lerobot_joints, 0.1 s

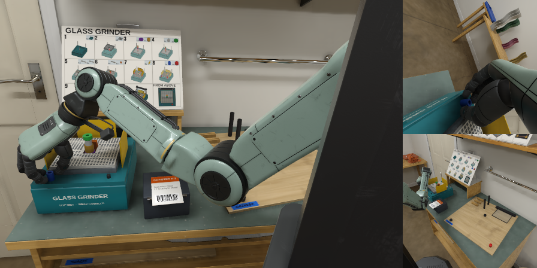R joints -87 31 83 26 -82 -70, 31 681 121, 16 32 -93, -90 44 0, 17, tips 19 37 148, 31 74 150, 8 72 150, -13 51 69. Torso joints 648. Base. Camera -291 122 509, 81 38 -44, 44 -90 5
{"j1.pos": -86.8, "j2.pos": 31.3, "j3.pos": 83.2, "j4.pos": 26.3, "j5.pos": -81.6, "j6.pos": -70.1, "grip.pos": 15, "thumb_x.pos": 19.3, "thumb_y.pos": 36.7, "thumb_z.pos": 148.5, "index_x.pos": 30.8, "index_y.pos": 73.7, "index_z.pos": 149.8, "middle_x.pos": 7.6, "middle_y.pos": 72.3, "middle_z.pos": 150.0, "ring_x.pos": -13.3, "ring_y.pos": 51.2, "ring_z.pos": 69.4, "t1.pos": 648.3, "forward.pos": 0.0, "left.pos": 0.0, "turn_left.pos": 0.0}

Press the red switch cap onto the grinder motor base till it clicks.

{"j1.pos": -86.8, "j2.pos": 31.3, "j3.pos": 83.2, "j4.pos": 26.3, "j5.pos": -81.6, "j6.pos": -70.1, "grip.pos": 18, "thumb_x.pos": 19.3, "thumb_y.pos": 36.4, "thumb_z.pos": 148.5, "index_x.pos": 30.9, "index_y.pos": 75.8, "index_z.pos": 149.9, "middle_x.pos": 7.6, "middle_y.pos": 75.7, "middle_z.pos": 150.2, "ring_x.pos": -13.3, "ring_y.pos": 48.5, "ring_z.pos": 77.1, "t1.pos": 648.3, "forward.pos": 0.0, "left.pos": 0.0, "turn_left.pos": 0.0}
